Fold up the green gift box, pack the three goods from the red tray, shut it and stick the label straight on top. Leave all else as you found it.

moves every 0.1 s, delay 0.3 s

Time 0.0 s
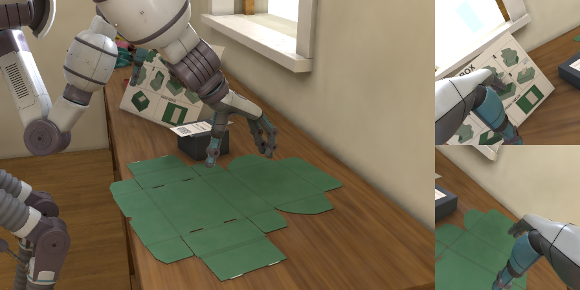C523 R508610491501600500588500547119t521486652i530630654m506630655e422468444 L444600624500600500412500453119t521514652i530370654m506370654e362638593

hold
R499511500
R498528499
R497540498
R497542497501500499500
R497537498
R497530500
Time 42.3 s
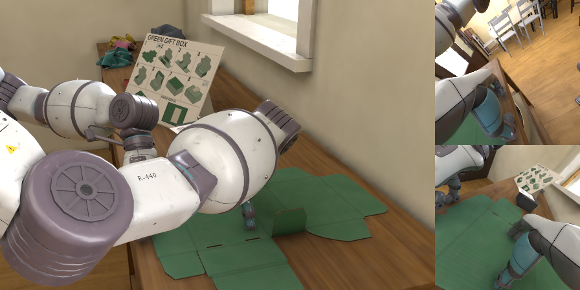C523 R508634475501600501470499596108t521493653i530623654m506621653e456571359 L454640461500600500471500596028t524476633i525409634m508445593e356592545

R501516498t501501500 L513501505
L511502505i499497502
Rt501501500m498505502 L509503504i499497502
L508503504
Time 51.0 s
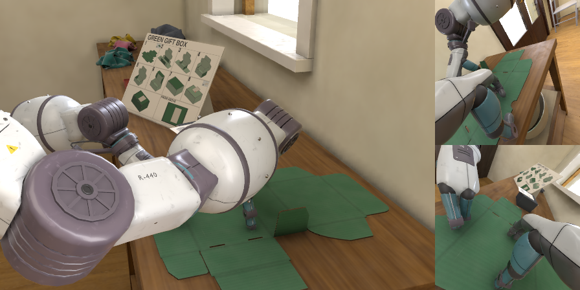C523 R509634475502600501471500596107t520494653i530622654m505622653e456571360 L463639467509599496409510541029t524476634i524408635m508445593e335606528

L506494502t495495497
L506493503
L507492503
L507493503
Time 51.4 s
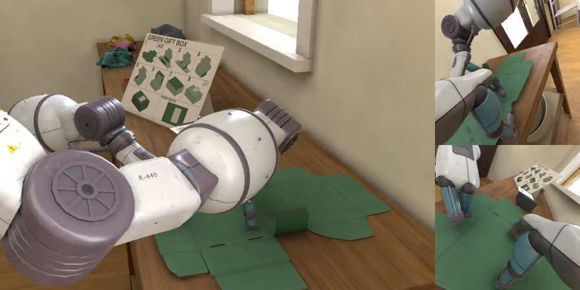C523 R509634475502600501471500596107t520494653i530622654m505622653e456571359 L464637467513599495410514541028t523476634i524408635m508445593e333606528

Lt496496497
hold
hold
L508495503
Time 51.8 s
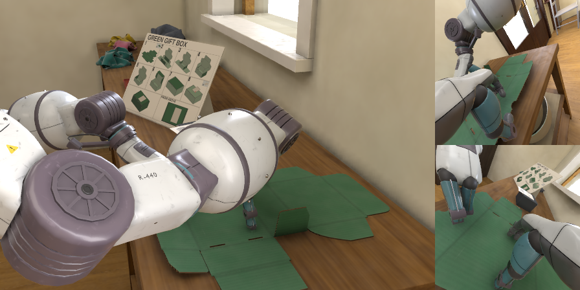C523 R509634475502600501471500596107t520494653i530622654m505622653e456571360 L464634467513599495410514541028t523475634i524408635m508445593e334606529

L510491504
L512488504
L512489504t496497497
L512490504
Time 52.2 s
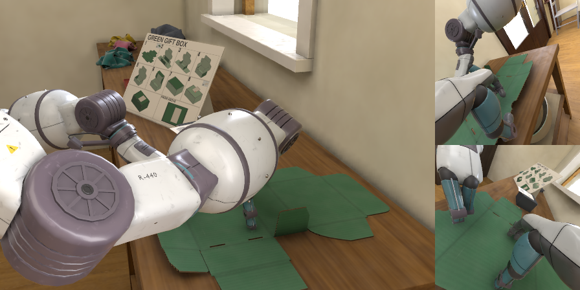C523 R509634475502600501471500596107t520494653i530622654m505622653e456571360 L464633467513599495410514541028t524475634i524408635m508445593e335606529

L512491504
L512492504
L511494504
L510495503t497498500
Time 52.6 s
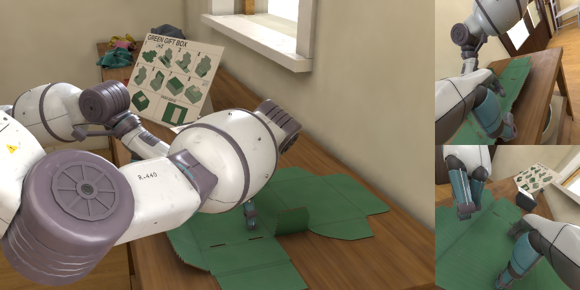C523 R509634475502600501471500596107t519494653i530622654m505622653e456571360 L467628468513599495410514541027t524475632i524408635m508445593e339605530

L508496502500502500500t498499500
L497499497500509501500
L486502493501516502500t499500500
L485504492501519502500
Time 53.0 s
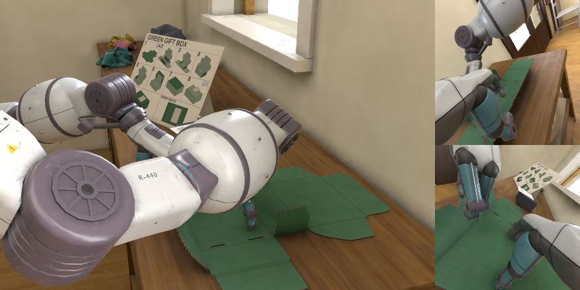C523 R509634475502600501471500596107t519494653i530622654m505622653e456571359 L470625469513599495410514541027t523474631i524408635m508445593e342604530

L488506493502520502500t501501501
L491509494502520503500t502502501
L492509495502520503500
L491509494501520503500e513491510
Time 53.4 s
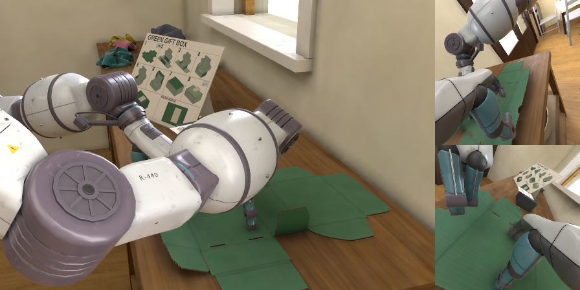C523 R509634475502600501471500596107t520494653i530622654m505622653e456571359 L466625467510599494419512557026t522474632i524408635m508445593e344600537

L491509494501520503500
L491509494502519503500
L492511495503519503500
L493521496504519503500
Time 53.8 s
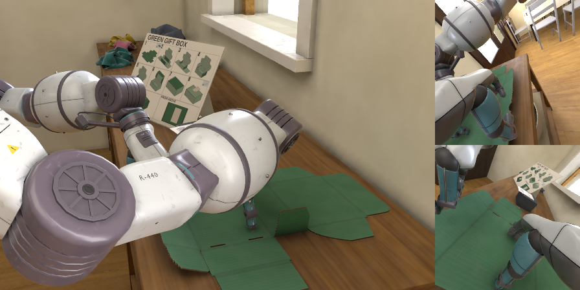C523 R509634475502600501471500596107t520494653i530622654m505622653e456571359 L461629464506600496438507578028t524476633i524408635m508445593e349596543

L494529497504518503500
L497521498503511503500
hold
L502501501
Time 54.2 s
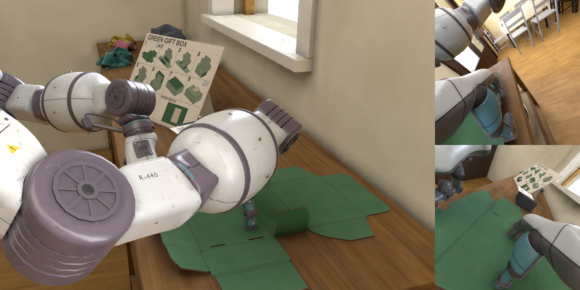C523 R509634475502600501471500596107t520494653i530622654m505622653e456571359 L457634462502600499461501592028t524476633i524408635m508445593e355593545

L501502501
hold
hold
L505503501499500499500
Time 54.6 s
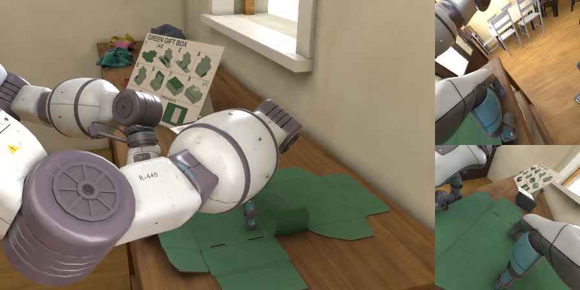C523 R509634475502600501471500596107t520494653i530622654m505622653e456571359 L456639462500600502470498596028t524476633i524408635m508445593e358592544

L508504502
L509503503499500499500
L510501503500500499500
L508500502500500498500
L507498502501500497500
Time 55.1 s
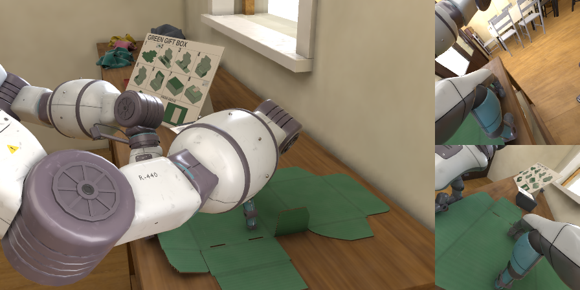C523 R509634475502600501471500596107t520494653i530622654m505622653e456571359 L458640462501600501470499596028t524476633i524408635m508445593e358593544

L506496502501501496500t496499500
L507493503501501496500t495499500
L508492503501501495500t494499500
L510490503502501493500i500499499
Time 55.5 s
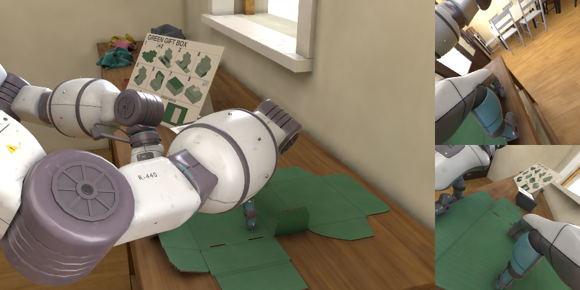C523 R509634475502600501471500596107t519494653i530622654m505622653e456571360 L459639462505600502470499595029t528476633i525408635m508445593e358593544

L512490504502501492500t493499500
L513489504502501492500
L516490505502501493500t494499500
L518491505501502495500t494499500i500500501
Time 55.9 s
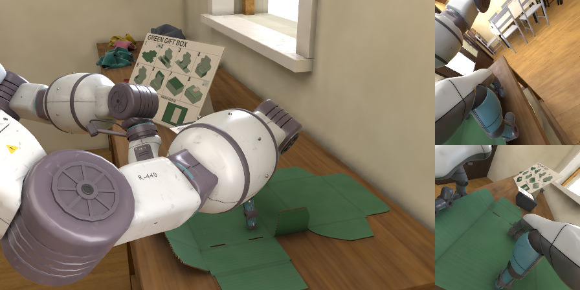C523 R509634475502600501471500596107t519494653i530622654m505622653e456571360 L462634463514599505470499595029t526476633i525408635m508445593e357592546

L513495504
L507500502
hold
hold
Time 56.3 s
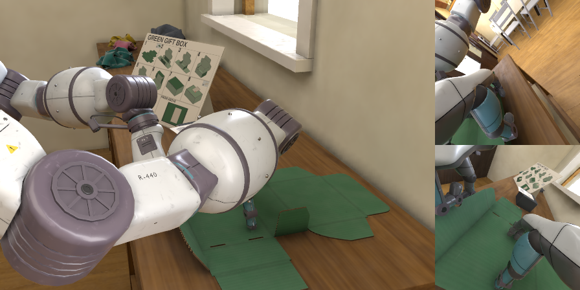C523 R509634475502600501471500596107t519494653i530622654m505622653e456571360 L467629465523597508469500595029t524476634i525407635m509445593e358591546

L512498503501501499500t496500499
L521493506501501497500
L527495507501502495500m500501499
L527499507501502495500t498499499
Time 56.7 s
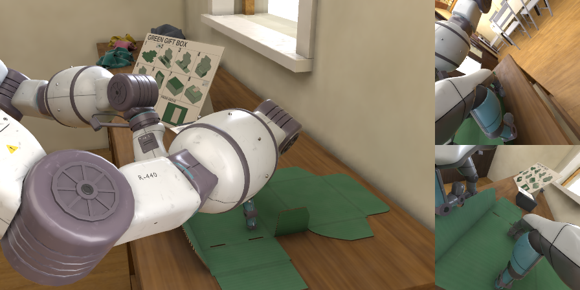C523 R509634475502600501471500596107t519494653i530622654m505622653e456571360 L468628465524597508469500595029t523476634i525408635m509445593e359591547

L526502507502501495500
L525505508502501495500t500499500
L524508507502501495500m500499501
L523511507502500495500
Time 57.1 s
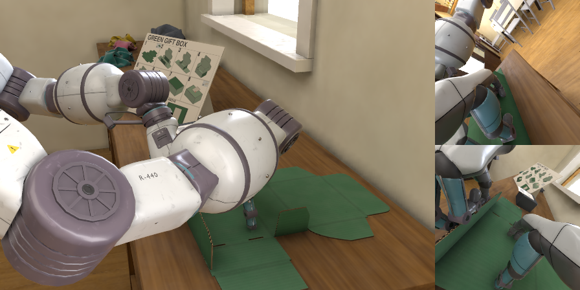C523 R509634475502600501471500596107t520494653i530622654m505622653e456571359 L478626468531595510470500595028t522476633i525408635m509446592e363590546

L520513506501500495500t499500500
L516514505501501495500
L511512504501500496500t500501500
L510511504501500498500
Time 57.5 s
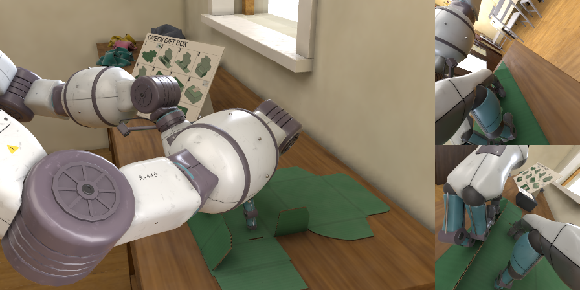C523 R509634475502600501471500596107t520494653i530622654m505622653e456571359 L488629471538592512470499595028t522475633i525408635m509445593e367590544

L509511504t499501501i499499501
Lt499500502
Lt498500502i498499502
L506508503i498498502
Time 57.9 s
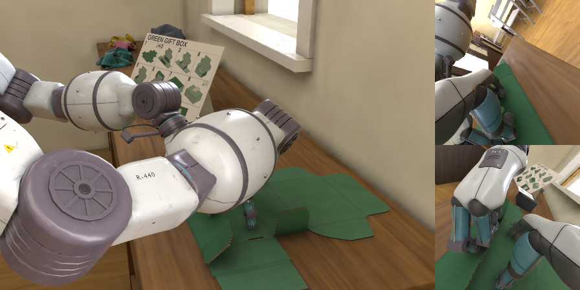C523 R508634475502600501471500596107t519494653i530622654m504622653e456571360 L490631472542590513471500596028t525476632i525409634m509445593e366590543

Lt497501502
Li498498502
Lt497501503i498498503
Li498497503
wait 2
Li498496502
hold
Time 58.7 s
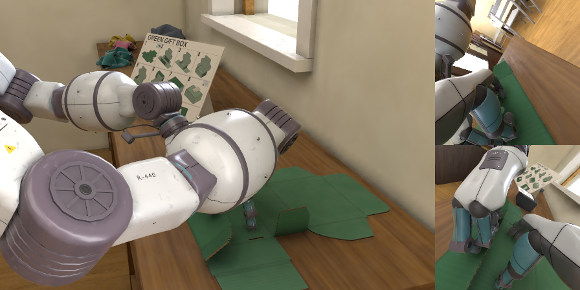C523 R509634475502600501471500596107t519494653i530622654m504622653e456571359 L490631472542590513470500596027t525475633i525409635m509445593e367590543

Lt496502502
hold
Li498495502
hold
Lt496503502
Li498495503
Li498494503
hold
hold
hold
Lt496504503i498493503
hold
hold
Li498493503
hold
Li498492502
Lt496505502
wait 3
Li498494503
hold
hold
L503497502
R499513498 L500484501
R499502497 L497476500t499503501e501496504
R499491497 L494474499t502497500i500504500m500500499
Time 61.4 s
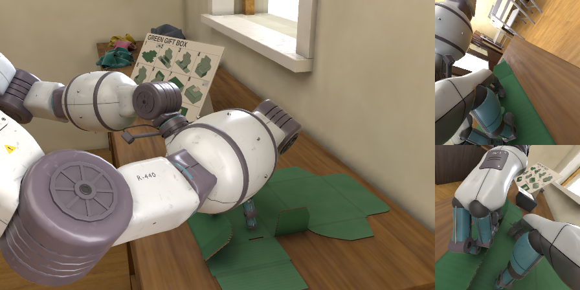C523 R509634475502600501471500596107t519494653i530622654m504622653e456571359 L491631472542590513470500596029t525476633i524407635m509445593e366590543

R498489499 L495482499t503492498i501510498m500500496
Rt500499499 Lt503489497i502513497
Rt500499500 L498502499t502489497i502511497m500500496
Lt500504500i500496499m500500503
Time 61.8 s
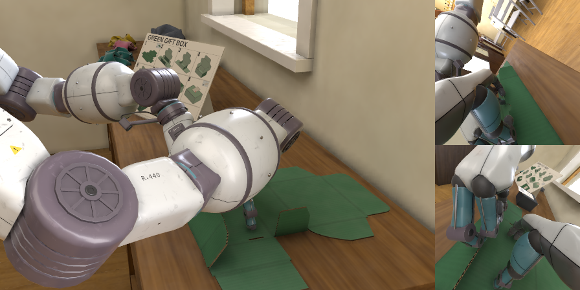C523 R509633474501600499471501596108t521494653i530622654m505623654e457571358 L489622472542590513471500596034t522479635i523403638m509445593e367589545

R501501500 Li499493500
hold
R499502499 L498502499m500500501
R499503499 L497502498
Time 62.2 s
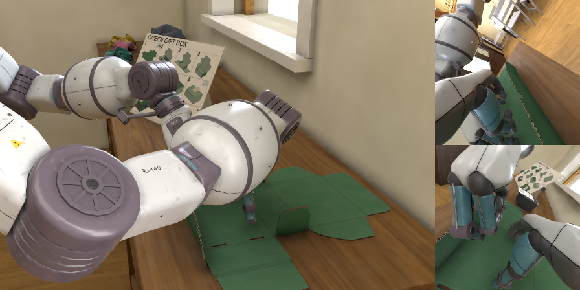C523 R508630474501600498471503596109t521493653i530622654m506622654e457569359 L489620471542590513471500596018t525469632i526415635m509445589e367588546

hold
R500503500
hold
hold
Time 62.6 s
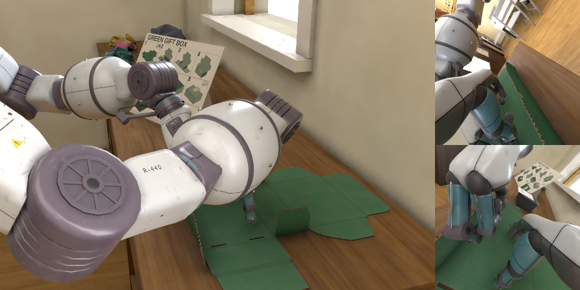C523 R508630474501600498471503596108t521493653i530622654m506622654e457569359 L488620471542590513471500596029t524476634i525408635m509445593e367588545

Li500500501
Lt500502504i500496507m500500505
Lt500511514i500484516m499496524
Lt502525519i502471517m497470550
Lt499530513i504473510m497442551
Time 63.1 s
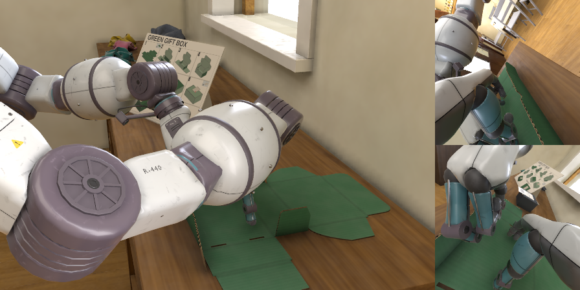C523 R509631474501600498471503596108t521493653i530622654m506622654e457569359 L488620471542590513471500596029t524476634i524408635m509445593e367588545

Lt499525504i506481502m499432533
Lt497513499i504492499m500455510
Lt498505499m500479501
hold
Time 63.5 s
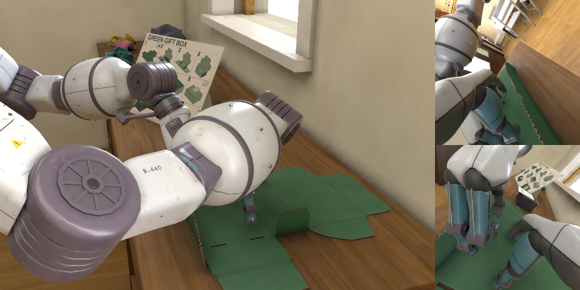C523 R508631474501600497471503596108t521493653i530622654m506622654e457569359 L488620471542590513471500596082t525500653i526378654m506417644e367588545

R499501499t500501500i500497500m500498500 L498500503t499495501i500505501m500502500
R495500496500500499500t500504500i500494500m500494500 L490498517498500502500t500491501i500509501m500507499
R491500493t500508500i500491500m500491500 L480495532497500504500t500489501i500511501m500510500
R489500491501500499500t500510500i500490500m500490500 L475493540497501505500t500489500i500510500m500511500
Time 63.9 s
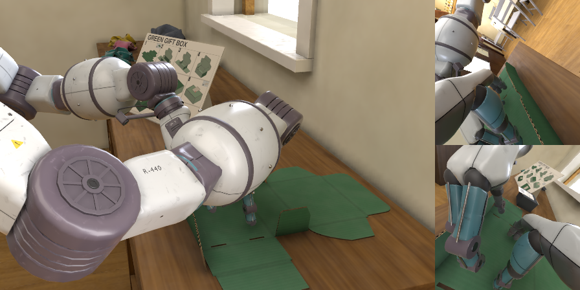C523 R508631474501600497471503596108t521493653i530622654m506622654e457569359 L488620471542590513471500596119t522513652i530370653m505371655e367588545

R489500491501500498500t500510499i500490500m500490500 L475493541496501505500t499490500i500510500m500511500
R489501491t500510499i500490500m500490500 L475494540496501505500t499490500i500510500m500511500
R489501491500500499500t500510500i500489500m500489500 L476494540497501505500t500489500i500511500m500510500
R490500490500500499500t500510500i500494500m500490500 L476493541497501506500t500489500i500511500m500510500
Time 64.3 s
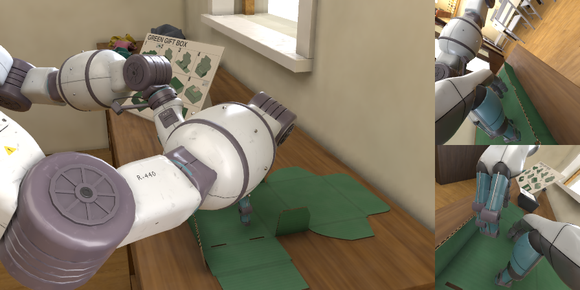C523 R506631471502600498471503596091t521501654i530612654m506613654e456570355 L481618482538592510471501596098t522501653i530383655m506381655e360584554

R489500491501499499500t500504500i500495500m500495500 L475493541496500506500t500491500i500505500m500505500
R489500491501499499500t500503500i500497500m500497500 L475494541496500506500t500498500i500505500m500505500
R489500491500500499500t500503500e496499485 L475494540497501506500t500498500m500505500
R490500491500500498500t500500501m500499500e496498485 L475495535497501505500m500501500
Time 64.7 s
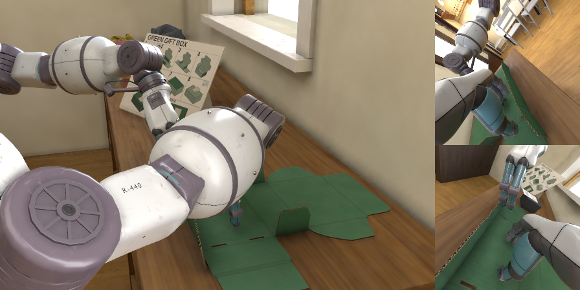C523 R501630468505600498471503596065t521514653i530599654m506600654e453571348 L471615498532595505472504596071t521487653i530397655m506395654e348576565

R490501490t500507500i500495500m500497500e495499485 L476500525497501504500t501488499i500508499m500504499
R489500491501500499500t500501500i500499500m500499500 L476509501498500503500t500499500i500501500m500501500
R490500491t500504499i500498500m500499500 L478515481i500498500
R493500495t500499500i500502500m500501500 L485512480
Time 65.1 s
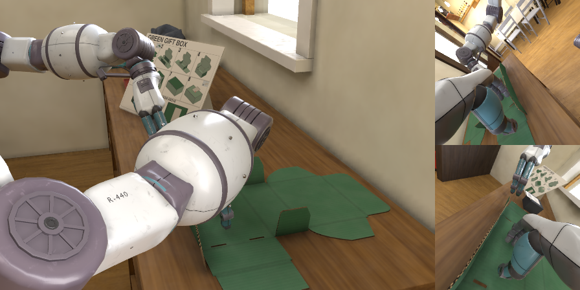C523 R497630464508600499471503596059t521517653i530597654m506597654e451571342 L459612514525597499472508596062t521483653i530402655m506400654e337567574

L495504492
hold
hold
hold
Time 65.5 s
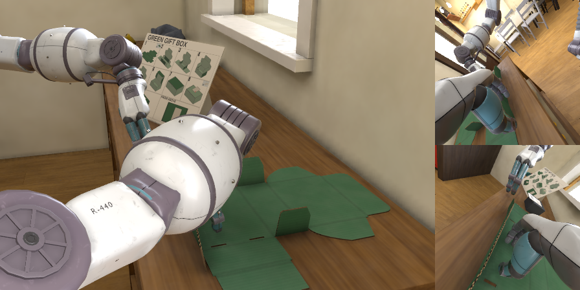C523 R493630460509600500471502596054t521521653i530595654m506595654e449571337 L451616511523597498472509596059t521482653i530402654m506401654e330566574

R500500499500500499500
hold
L500499500
hold
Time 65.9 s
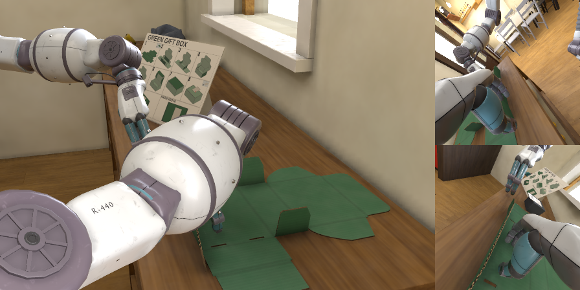C523 R493630461509600500471502596056t521520653i530596654m506596654e449571337 L451616511523597498472509596060t521482653i530402654m506401654e330566574

hold
L500500500
hold
R496502499 L501504500
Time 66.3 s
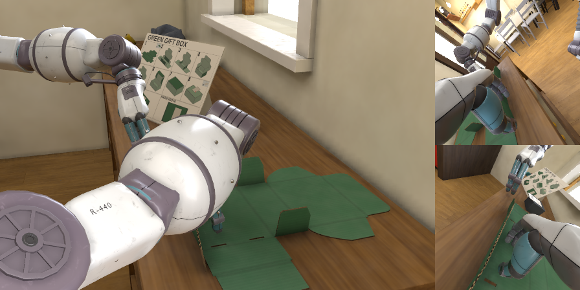C523 R493630460510600500471503596056t521520653i530596654m506596654e449571336 L451616511523597498472509596060t521482653i530402654m506401654e330566574

R487507497 L501514501
R483511496500499501500 L501523501
R489511498 L501525501
R497511499 L502525501
R499515499 L502526501
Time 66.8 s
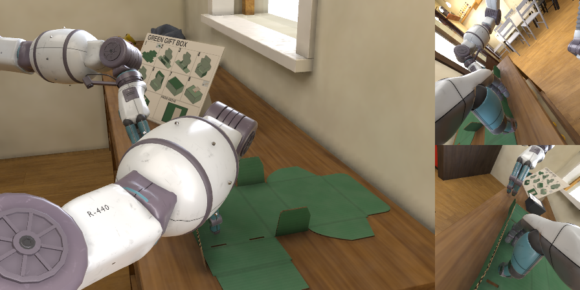C523 R491631460510600500471503596056t521520653i530596654m506596654e448572335 L451618511522597498472509596060t521482653i530402654m506401654e330567574

R499517499i501502501 L505521505
Ri501503501 L511509512
Ri501504502 L518499517
Ri501505502 L524496518
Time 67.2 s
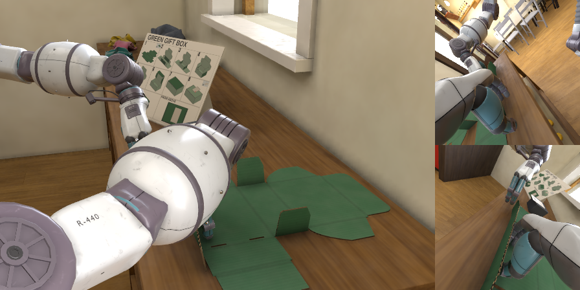C523 R488633460509600502470500595055t521519653i529594654m506596654e446573334 L451629511522597498472509596060t521482653i530402654m506401654e330571571

Rt501501500i501506502 L530496514500500501500
R500517498497500499500t501502500 L535495508500500503500
Ri502507502 L537495501499499504500
Ri502508502 L537495492499499505500
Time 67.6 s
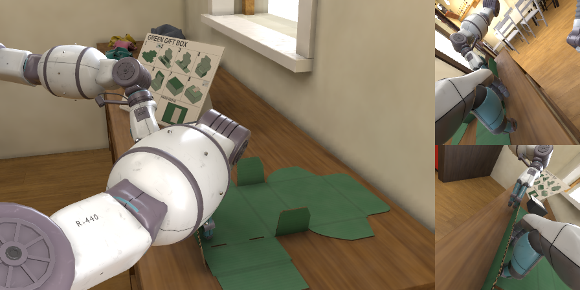C523 R488633460508600503470500595055t521519653i529593654m506596654e446573335 L457631517523597498472509596060t521482653i530402654m506401654e334572570

L534496483499500505500
Ri502509501 L529497477499500505500
R499517498t501502500i502510501 L521499475499500505500
L514499477499500504500
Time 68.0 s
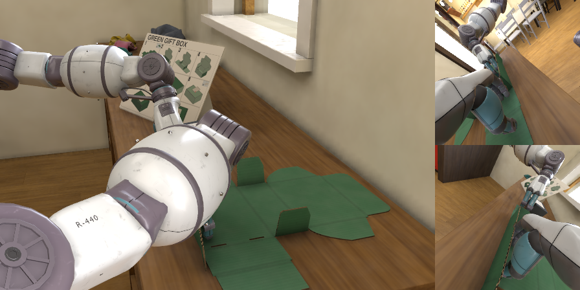C523 R488633460508600503470500596055t521519653i530593654m506596654e446573334 L469629518518598496472509596060t521482653i530402654m506402654e350575566

Ri501510501 L509499480500500503500
Rt500501500 L504501483
Ri501510501 L503500485
L501501487
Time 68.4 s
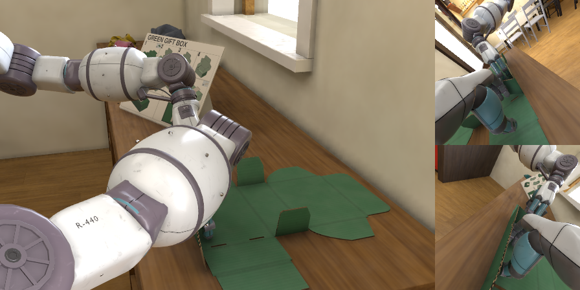C523 R488633459508600503470500596055t522520653i530594654m506596654e446573334 L480628508511599494472509595060t521482653i530402654m506402654e363577559

Ri502511502 L500501491
hold
R500507500497501500500 L501493500i500499501
R504488500497504501500i501512501 L502477501
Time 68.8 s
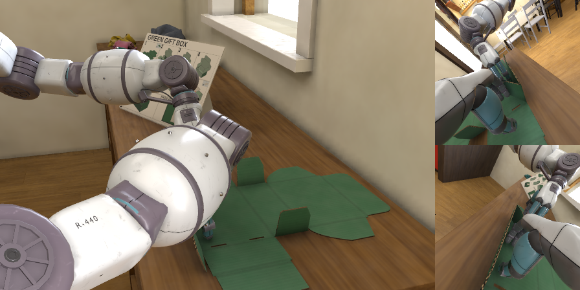C523 R488633459508600503470500596055t521520653i530595654m506596654e446573334 L480628501509599494471508595060t521482653i530402654m506402654e365579557

R506468501497508501500t500499500 L502463502
R506451499498513503500i499498499 L500458501
R500455495500516505500i499492499 L496467501499496499500
R499465494501518505500i499492499 L494483503497490497500i500500499
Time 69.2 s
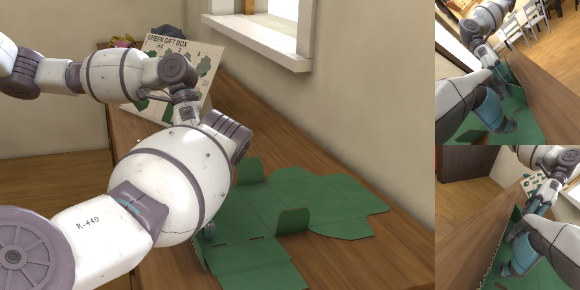C523 R488632459506600502473500596058t522521653i531603656m506596654e446573334 L480625500509599494471508595060t521482653i530401655m506402654e365578558

R498478496501518505500i500495500e497495487 L492496506495485495500
R497490497502518504500 L491500508495483494500
R496499497503518503500i500499500 L490499509495482493500
R495502497503519503500 L490499507495482493500
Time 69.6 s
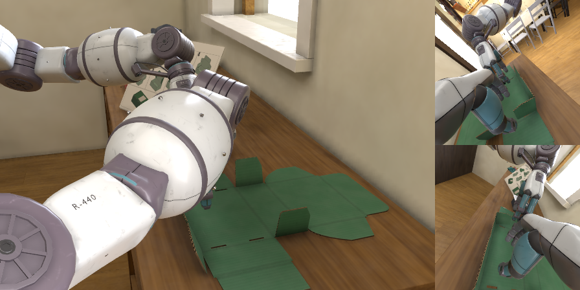C523 R490613458501600501495499600057t521520653i530599655m506596654e448568330 L479610500512599494465510593060t521482653i530401655m506402654e363574562

R496502496503519503500 L490499506496482493500
R496502496503518503500 L491500506496483493500
R496503496503518502500 L491500507495483493500
R495502497503519502500 L491499507495482493500
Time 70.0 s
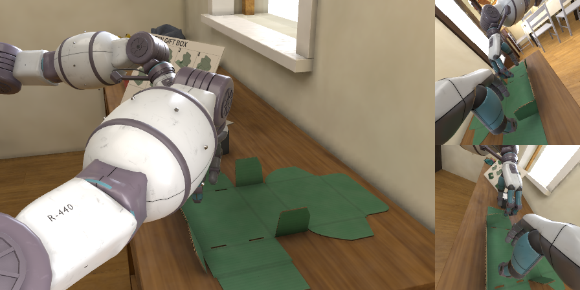C523 R488610457497600504519497598056t521520653i530596655m506596654e444570324 L477609503522597491446519582060t521482653i530401654m506402654e347577564

R495502497503519502500 L490499507496482493500
R495501497502518503500 L491500506496482493500
R495502497502518503500 L491500505496482493500
R495502497502518502500 L492500505496482493500
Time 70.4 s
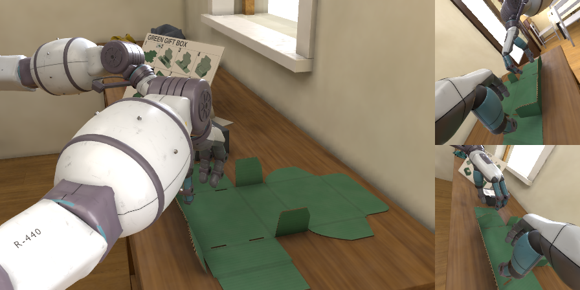C523 R487611455494599511549494587056t521520653i530596655m506596654e437574321 L473608506535594492428532562060t521482653i530401654m506402654e331580563

R495503496502519502500 L492500506497482493500
R496502497503519502500 L491499506497482493500e473536444
R495502497503518502500 L491499506497482493500e475537436
R495502497502518503500 L491500506496482494500e479535431
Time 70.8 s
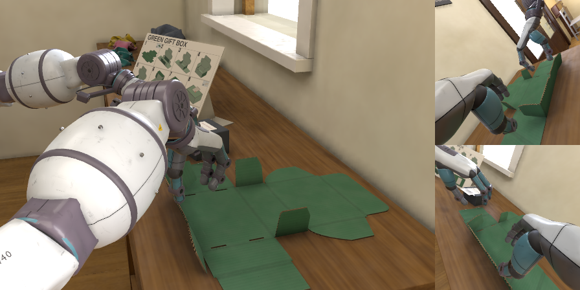C523 R485611454493598516570493571056t521520653i530596655m506596654e430580320 L470607509545589496419543539060t521482653i530401654m506402654e318590552

R495501497502519503500 L492500505496482494500e483531426
R495502497502519503500 L492500505497481494500e487528421
R496502497501515502500 L492500505497481494500e491524418
L492501505497482494500e493517425
